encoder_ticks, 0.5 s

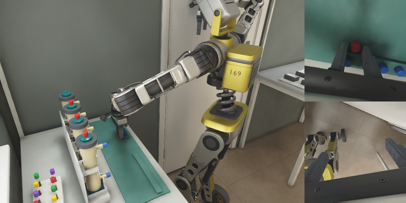R joints 9 121 25 121 -50 101 -148, 275 -318 1226, 3 -7 -100, 13 -99 7, 110. L joints 53 62 -84 99 -112 67 -77, 390 319 791, 0 0 -100, 89 -45 0, 28. Torso joints 459. Base. Camera -291 1003 1503, 50 -72 -48, -82 -58 1
2145,3420,2337,3428,1482,3195,362,110,2655,2751,1092,3170,774,2807,1177,28,459,0,0,2048

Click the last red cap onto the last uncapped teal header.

2145,3420,2337,3428,1481,3195,362,110,2647,2744,1089,3157,769,2795,1175,0,459,0,0,2048
